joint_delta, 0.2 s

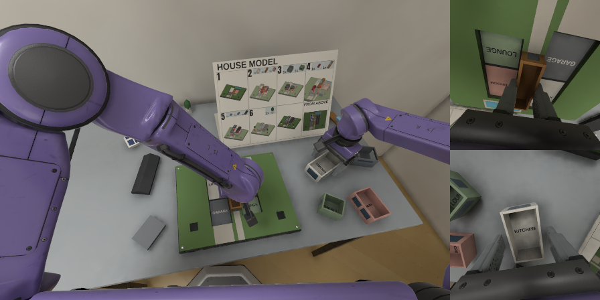R joints 111 67 52 105 69 83 -111, 475 -347 851, -1 0 -100, 85 53 0, 78. L joints 127 -10 48 113 -72 -52 135, 386 -32 844, 32 5 -95, -15 99 0, 31. Torso joints 729. Base. Head -1 55. Camera 123 -2 1434, 57 -1 -82, -3 -100 0

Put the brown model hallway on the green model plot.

R491497499496501488509500 L500501499501498501500490 B500500500
